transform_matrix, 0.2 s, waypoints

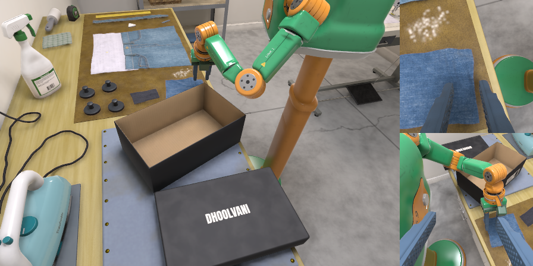R 224 -65 388, 3 73 -68, 99 -12 -8, 80. L 330 41 55, 5 -39 -92, -99 -15 0, 33. Camera 311 821 583, 1 -68 -73, -100 -5 3
right matrix: 0.141 0.989 0.034 0.224 0.670 -0.121 0.732 -0.065 0.729 -0.080 -0.680 0.388; gripper: 0.080
left matrix: 0.135 -0.989 0.054 0.330 -0.911 -0.145 -0.386 0.041 0.390 0.003 -0.921 0.055; gripper: 0.033

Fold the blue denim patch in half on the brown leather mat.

right matrix: 0.140 0.990 0.035 0.224 0.671 -0.121 0.732 -0.065 0.728 -0.079 -0.680 0.388
left matrix: 0.142 -0.987 0.069 0.324 -0.909 -0.158 -0.385 0.038 0.391 -0.008 -0.920 0.012
